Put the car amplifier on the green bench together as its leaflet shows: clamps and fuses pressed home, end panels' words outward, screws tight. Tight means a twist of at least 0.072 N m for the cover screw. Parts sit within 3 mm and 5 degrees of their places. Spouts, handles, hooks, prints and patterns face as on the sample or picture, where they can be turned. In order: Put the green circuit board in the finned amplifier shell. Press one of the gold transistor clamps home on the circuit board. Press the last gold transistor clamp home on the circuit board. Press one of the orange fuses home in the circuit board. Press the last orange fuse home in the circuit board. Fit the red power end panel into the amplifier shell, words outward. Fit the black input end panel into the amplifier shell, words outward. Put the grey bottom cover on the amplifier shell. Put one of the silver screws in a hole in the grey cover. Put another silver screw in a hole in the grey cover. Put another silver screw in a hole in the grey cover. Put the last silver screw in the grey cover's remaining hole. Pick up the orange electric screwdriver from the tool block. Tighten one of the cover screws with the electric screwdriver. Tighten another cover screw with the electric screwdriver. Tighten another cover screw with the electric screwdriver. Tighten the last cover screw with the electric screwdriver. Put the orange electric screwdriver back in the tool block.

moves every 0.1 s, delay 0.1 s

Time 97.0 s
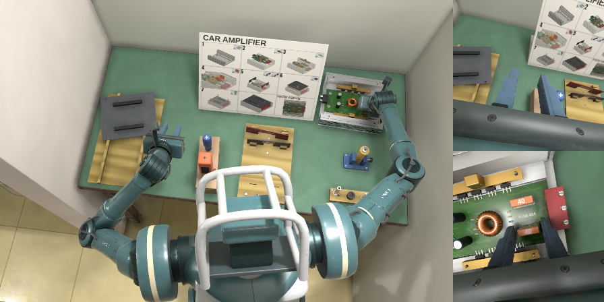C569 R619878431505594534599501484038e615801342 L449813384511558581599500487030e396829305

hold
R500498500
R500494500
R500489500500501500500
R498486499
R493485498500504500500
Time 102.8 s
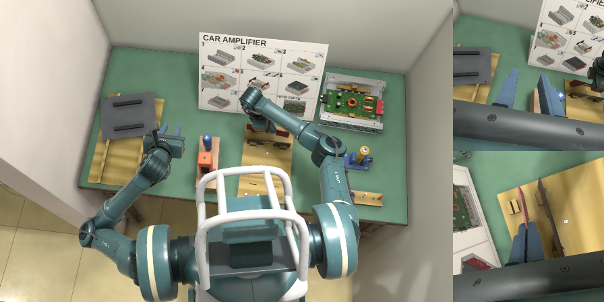C569 R532870406539592489480497402001e567811362 L449813384511558581599500487030e396829305

R528485510501488500500
R536489511501484499500
R540491513501482500500
R542492514501482500500
R543493514501481500500
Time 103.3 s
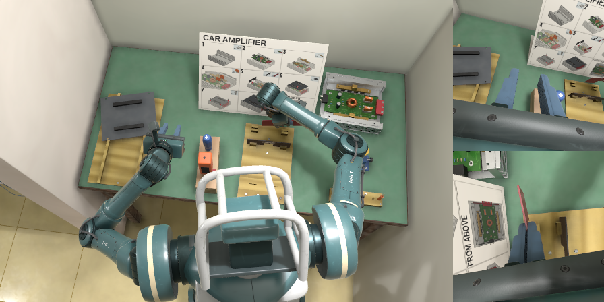C569 R548862411540592501505499400001e582806361 L449813384511558581599500487030e396829305

R542494513500481500500
R541494513500482500500
R541495514500481500500
R541496513500481500500
R542496513500481500500
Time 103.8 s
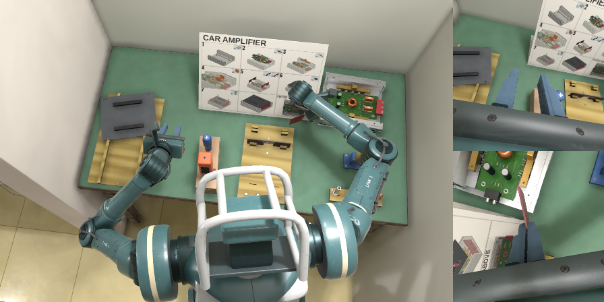C569 R570859419537592515539500408001e600801355 L449813384511558581599500487030e396829305

R542497513500481500500
R541498513500481500500
R541499512500481500500
R541499512500481500500
R541499512500481500500
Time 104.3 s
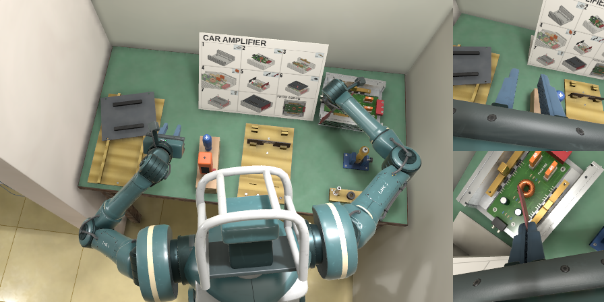C569 R592858426529592527568500427001e613796346 L449813384511558581599500487030e396829305

R541500512500481500500
R541501512500481500500
R539502512500482500500
R540503511500481499500
R538505511500482499500
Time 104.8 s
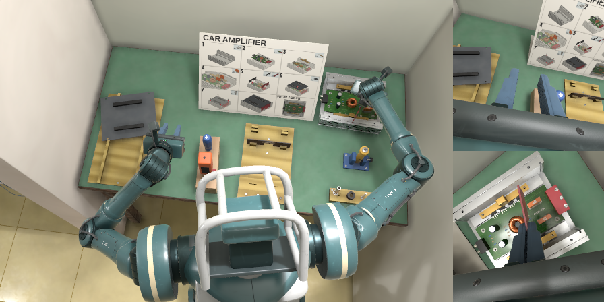C569 R614858433518592536589500455001e619794341 L449813384511558581599500487030e396829305

R535507509500483500500
R527508507500486500500
R521509505500490500500
R511509504500494500500
R505507502
